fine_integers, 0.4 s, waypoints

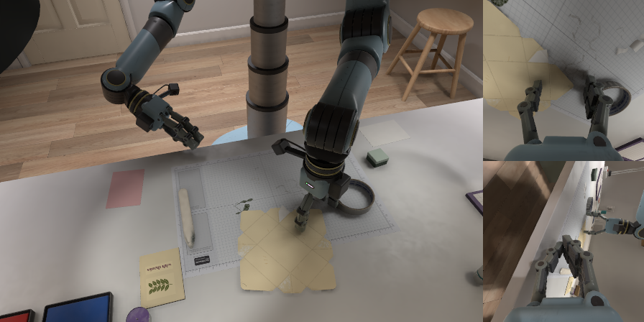R 505 90 35, -8 89 -44, -4 44 90, 0. L 526 407 11, -1 1 -100, -98 21 1, 74. Camera 918 511 580, -56 -39 -73, -54 84 -4
50535,9034,3510,1138,-26233,-16342,0,52603,40716,1110,19743,-24377,-229,7402

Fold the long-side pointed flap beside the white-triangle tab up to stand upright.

50537,9030,3506,1136,-26231,-16344,18,52908,40481,570,19846,-24287,-233,7398
